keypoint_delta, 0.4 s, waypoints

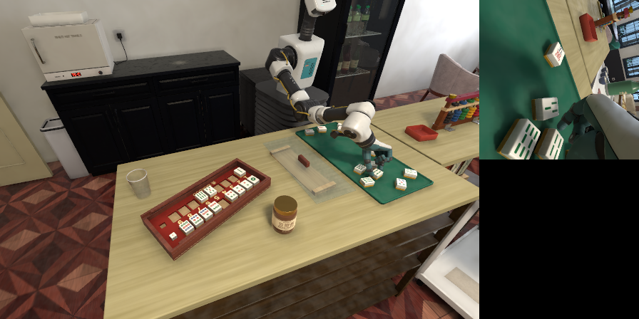R 499 580 696, 23 88 -41, 82 5 57, 30, tips 15 16 124, 15 78 125, 7 44 74, -10 40 66, -22 39 60. Base. Camera 611, -2 60 80, 100 3 0

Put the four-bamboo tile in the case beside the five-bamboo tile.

R500503499497500499503500505t501499500i500500500m500500500r500500500l500500500 B500500500
